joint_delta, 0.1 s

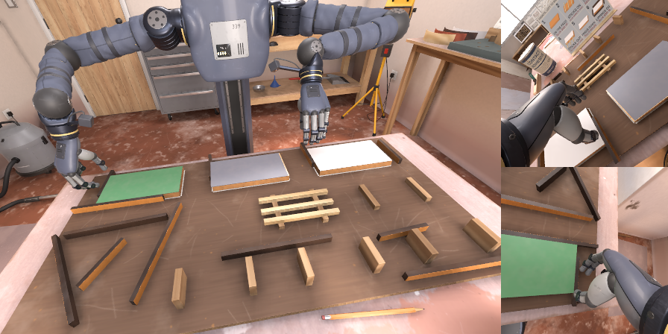R joints 39 81 -50 103 72 -74 52, 433 -453 65, -37 21 -90, 79 -44 -43, 39, tips 15 20 124, 24 74 125, 6 74 125, -10 40 66, -21 39 60. L joints 81 60 -92 135 44 -73 74, 445 176 127, 0 -1 -100, -99 14 0, 70, tips 15 -5 124, 21 -89 125, 4 -90 125, -12 -90 121, -27 -90 109. Torso joints 634. Base. Camera 1009 -45 482, -78 7 -63, 14 99 -6

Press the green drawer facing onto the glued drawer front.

R480506490494490524523499t500500500i500500500m500500500r500500500l500500500 L500500500499500500500501t500499500i500500500m500500500r500500500l499499499 B500500500
